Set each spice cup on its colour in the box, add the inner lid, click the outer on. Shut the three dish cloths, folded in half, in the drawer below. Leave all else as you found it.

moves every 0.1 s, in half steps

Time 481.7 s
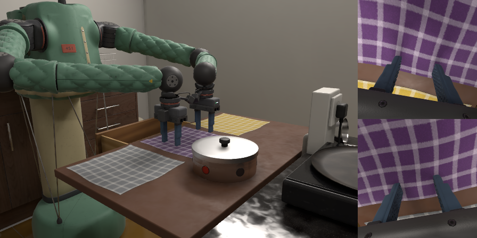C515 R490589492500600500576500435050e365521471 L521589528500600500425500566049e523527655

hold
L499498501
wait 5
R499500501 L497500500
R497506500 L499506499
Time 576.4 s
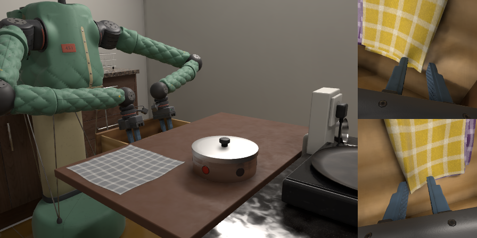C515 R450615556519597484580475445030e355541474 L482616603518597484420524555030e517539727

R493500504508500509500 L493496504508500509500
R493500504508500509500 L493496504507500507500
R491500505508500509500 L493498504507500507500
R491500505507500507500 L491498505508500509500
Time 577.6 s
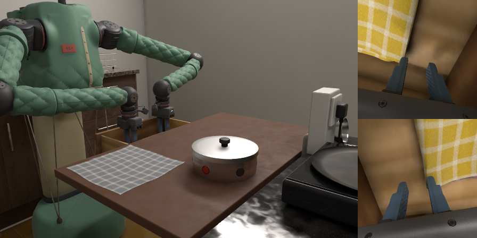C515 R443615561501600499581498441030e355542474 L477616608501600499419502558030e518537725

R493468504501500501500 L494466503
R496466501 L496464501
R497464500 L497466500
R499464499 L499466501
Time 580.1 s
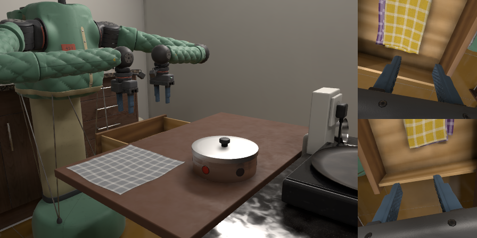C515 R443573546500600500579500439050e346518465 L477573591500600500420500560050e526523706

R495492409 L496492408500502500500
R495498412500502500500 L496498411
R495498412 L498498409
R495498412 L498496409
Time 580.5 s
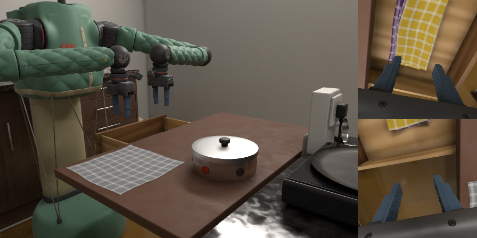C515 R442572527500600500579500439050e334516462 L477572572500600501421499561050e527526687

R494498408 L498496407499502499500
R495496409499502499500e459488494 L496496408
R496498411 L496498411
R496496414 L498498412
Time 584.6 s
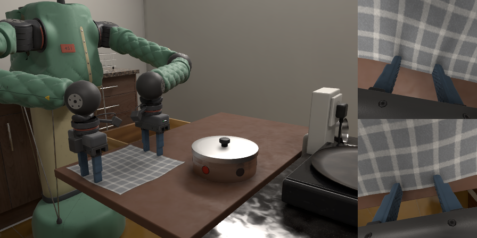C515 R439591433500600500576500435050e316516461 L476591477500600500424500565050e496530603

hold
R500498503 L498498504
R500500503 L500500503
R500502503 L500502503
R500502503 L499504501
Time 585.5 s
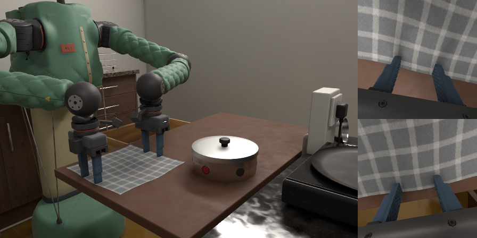C515 R439592433500600500576500435050e316516461 L476592477500600500424500564050e496531603

hold
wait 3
R500504503499500501497 L500502503500500500497
R500504503499500501508 L500502503500500500496
R500502503 L500502503500500500508
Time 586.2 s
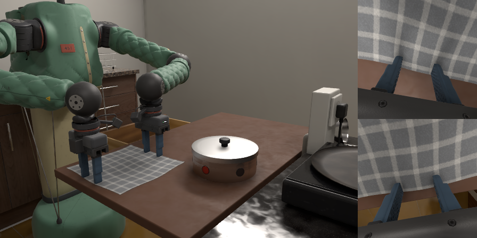C515 R439592433500600500576500435048e316516461 L476592477500600500424500564047e496531602

R498502504500500500497 L498502504500500500497
hold
R498502504500500500497 L500502503500500500497
hold
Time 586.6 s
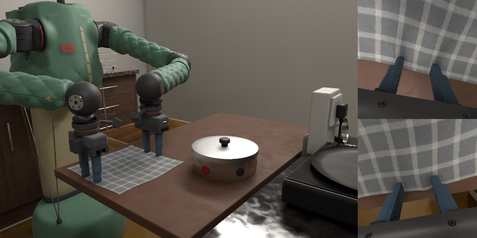C515 R439592433500600500576500435044e316516461 L476592477500600500424500564041e496531602

R500502503500500500497 L500502503499500501497
hold
R500502503500500500497 L498502504500500500497
hold
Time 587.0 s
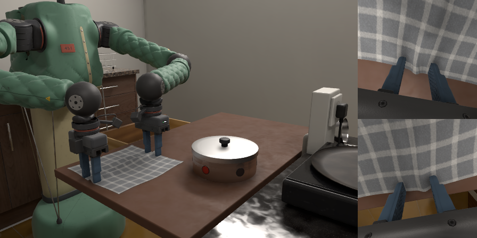C515 R439592433500600500576500435039e316516461 L476592477500600500424500564036e496531603

R498502504500500500497 L500504503500500500497
hold
R500502503500500500497 L500502503500500500497
hold
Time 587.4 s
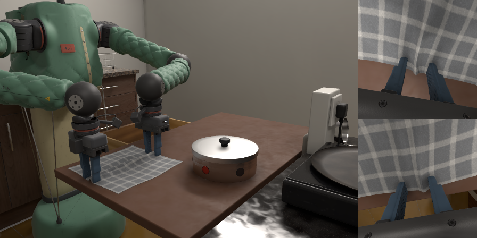C515 R439592433500600500576500435034e316516461 L476592477500600500424500564032e496531603

R500502503500500500497 L500502503500500500497
hold
R498504504500500500497 L498502504500500500497
R500502503
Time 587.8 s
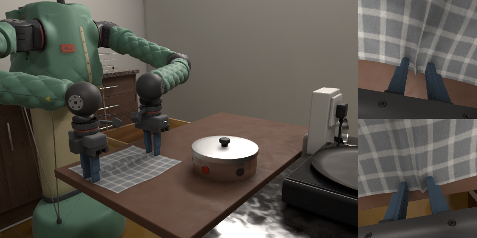C515 R439592433500600500576500435029e316516461 L476592477500600500423500564027e496531603

R500502503500500500497 L500504503500500500497
hold
R498502504500500500497 L500502503500500500497
hold
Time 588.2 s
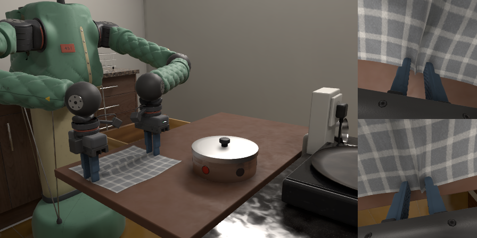C515 R439592433500600500576500435024e316516461 L476592477500600500423500564022e496531602

R498502504500500500497 L500502503500500500497
hold
R500502503499500501497 L498502504499500501497
hold
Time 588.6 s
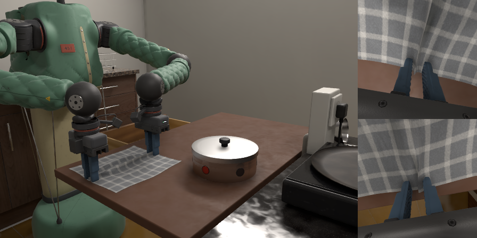C515 R439592433500600500576500435019e316516461 L476592477500600499423500564016e496531603

R500502503500500500497 L500504503500500500497
hold
R497504503500500500497 L500502503500500500497
hold
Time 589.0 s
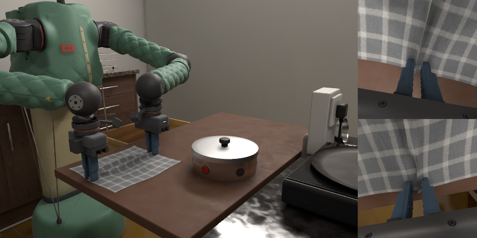C515 R439592433500600500576500436014e316516461 L476592477500600500423500564012e496531603

R500502503500500500497 L500502503500500500497
hold
R498502504501500501497 L500502503500500500497
hold
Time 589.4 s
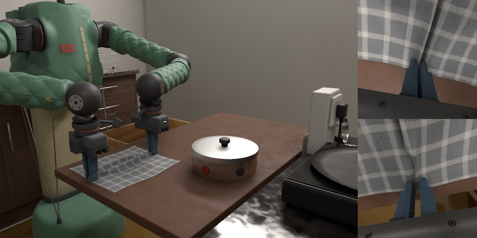C515 R439592433500600500576500435009e316517461 L476592477500600500423500564003e496531602

R497504503500500500497
hold
R496502504
hold
hold
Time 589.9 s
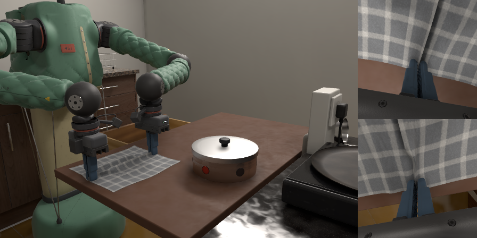C515 R439592433501600500576500436004e316517461 L476592477500600500423500564003e496531602

R497504503
hold
hold
R497502503 L498504504
hold
R497504503
L498502504
hold
R497502503
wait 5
R497504503499500501497 L498504504500500500497
hold
hold
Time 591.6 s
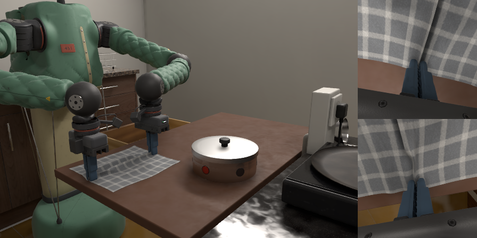C515 R439592432500600500576499436002e316517461 L476592477500600499424501564002e496531603

L500504503501500501504
hold
hold
R497504503501500501504
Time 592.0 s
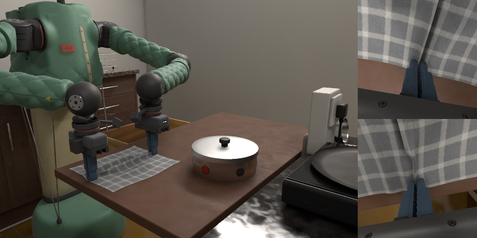C515 R439592432500600500576500436002e316517461 L476592477500600500424500564002e495531602

hold
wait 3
R497498503 L498498504
R497490503 L498490504
R498476504 L500476503
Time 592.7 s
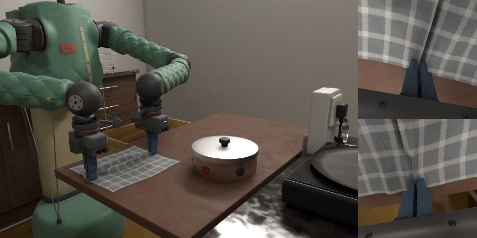C515 R439592432500600500576500436002e316517461 L476592477500600500424500564002e496531602

R498460504 L501460504
R500444506 L500444506
R498434504 L500434506
R500428503 L500430503
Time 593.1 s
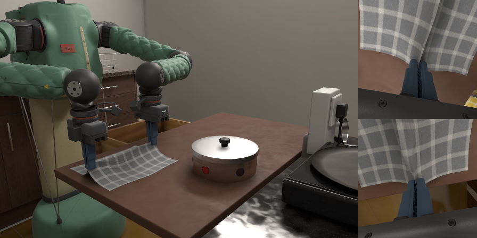C515 R439582433500600500576500436002e315513460 L476582477500600500424500564002e497527603

R500428503 L499430501
R498432504e514478498 L499432501e495468483
R500430503 L500430503e496468487
R503428506 L501428507e498468489
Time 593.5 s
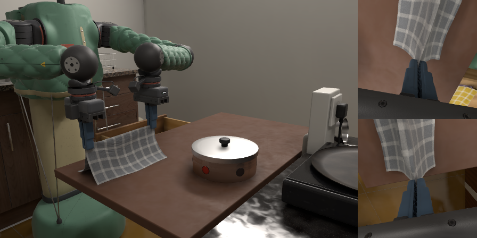C515 R439568433500600500576500436002e314507460 L476568477500600500423500564002e499520602

R504432513 L501434513500502500500e499474493
R506442527 L508440526e508478506
R510452543499502499500 L511452541499500499500
R515470557 L516468556
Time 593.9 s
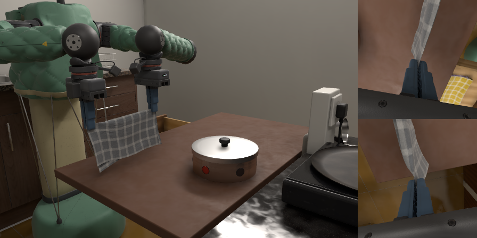C515 R440556438500600500576500435002e315503459 L477556482501600500424501565002e503514606

R516482564497500497500 L515484563499500499500
R517492566 L517496566499500499500
R517496566497500497500 L517498566497500497500
R516498567 L517498566
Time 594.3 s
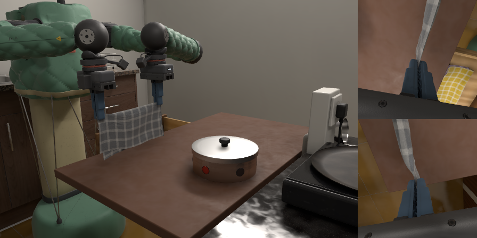C515 R444554451502600498576497435002e316504459 L481554495502600498424503565002e511516618

R516498567499500499500e523506501 L516498567499500499500
R516498567499500499500e528506501 L516498567499500499500
R516498567497500497500e528506501 L517498566499500499500
R516498567e528508501 L517498566499502499500
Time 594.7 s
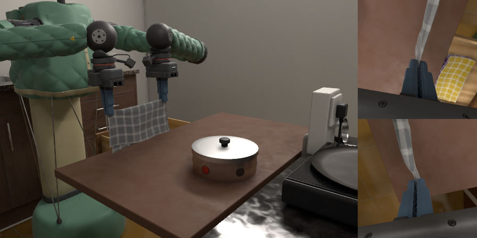C515 R447554464503600497576495435002e319504459 L484555508503600496424505565002e517517631

R517496566499500499500 L517496566499502499500
R517496566499500499500 L517496566497500497500e522500556
R517498569497500497500 L517498566
R517498569 L516498567499500499500
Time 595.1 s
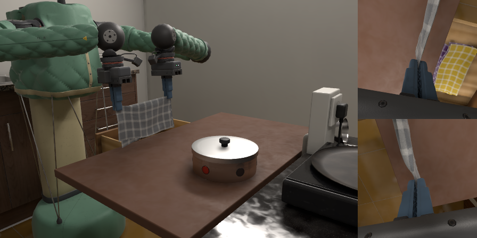C515 R451554478505600495576493435002e323505460 L488554521505600495424507565002e522517644

R516498567497502497500 L516498567499500499500
R517496566 L519496567497500497500
R517496566499500499500 L517498566
R517498569500500497500e539504504 L517498566499500499500
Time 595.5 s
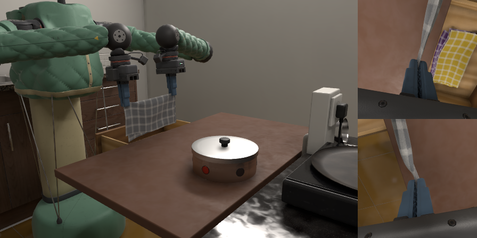C515 R454554491506600494575491435002e329506460 L492554535507600493425510565002e526518658

R516498567499500496500 L517498566499500499500
R516496567497500497500 L515498566497500497500
R516498567 L516498567
R517498566499500499500 L517498566499500499500
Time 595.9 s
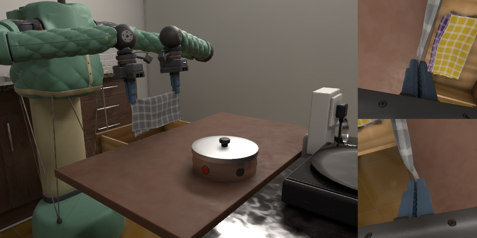C515 R458555505508599492575489435002e337506461 L495555548508599492425512565002e528518672

R517498566497500497500 L517498566500500497500
R516498567497500497500 L516498564
R515498566497500497500 L516496564497500497500e503494565
R515498566e552502512 L516498564
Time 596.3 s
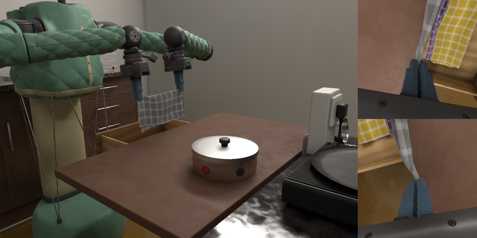C515 R462555518510599491575486435002e346508463 L499555562510599491425514565002e529517687

R516496564499500499500 L516498564499500499500
R516496564497500497500 L515498563499502499500
R516500564 L515500563497502497500
R513510561499500496500 L515510563496500496500
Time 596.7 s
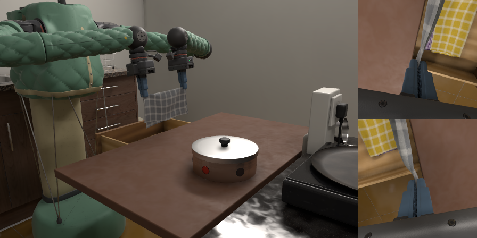C515 R465555532511599489575484435002e356507466 L503555575511599489426516565002e528516702

R512524554497500494500 L513522556497500494500
R508542539495500494500 L510540537496500493500
R506554521493500493500 L505554520496500493500
R503560506495500491500 L501560507495500494500
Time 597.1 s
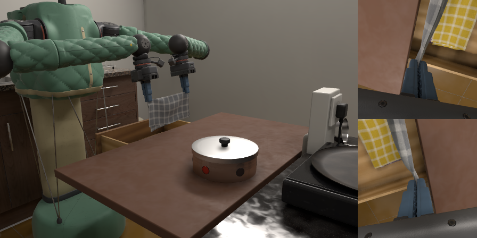C515 R468563541515598486574479436002e362513468 L506563584516598486426521564002e526519713

R500564500495500491500 L500562500493500493500
R499562499493500493500e500532506 L499562499493500493500e493526507
R497560500493500493500e500530506 L499562499493500493500e493524504
R499552499495500494500e500528506 L499550499495500494500
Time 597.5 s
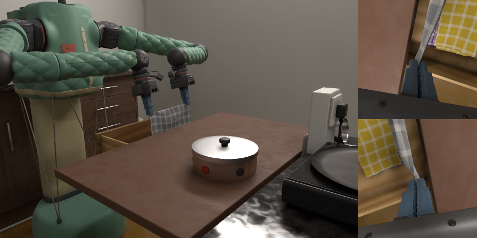C515 R468577541520596482573473437002e361519469 L506577584520596482428527563002e524524716

R499544499496500496500 L499542499496500496500
R499526499497500497500 L499524499496500496500
R497514500 L499516499
R497504500500500497500
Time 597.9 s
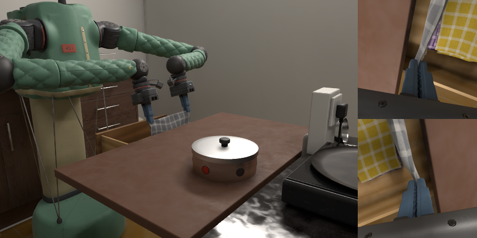C515 R468584540522595480572470438002e361523470 L506584583523595479428531563002e523527717

hold
L497496500
hold
hold
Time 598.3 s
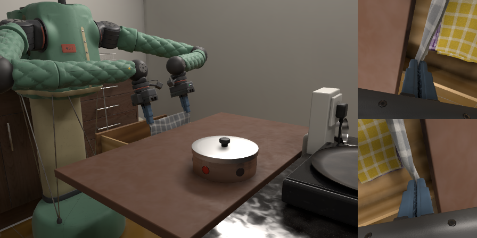C515 R468584540523595480572469437002e360523470 L506584583523595479428531563002e523527717

hold
R496498498 L496498498
L494498497
R496498498
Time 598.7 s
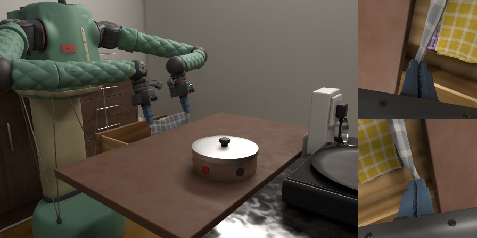C515 R468584540523595480572470437002e360523470 L506584583523595479428531563002e524527717

hold
hold
hold
hold
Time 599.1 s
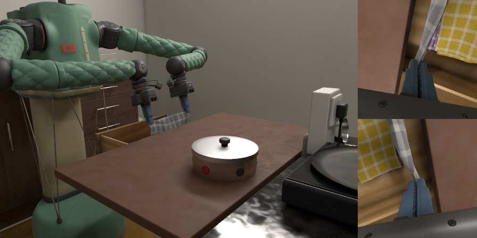C515 R468584540523595480572470437002e360523469 L506584583523595479428531563002e524527717

hold
hold
hold
hold
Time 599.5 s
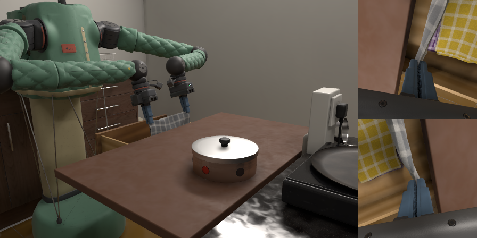C515 R468584540523595480572470437002e360523469 L506584583523595479428531563002e524527717

hold
hold
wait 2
R499498499 L499496499
R502498496 L500496497
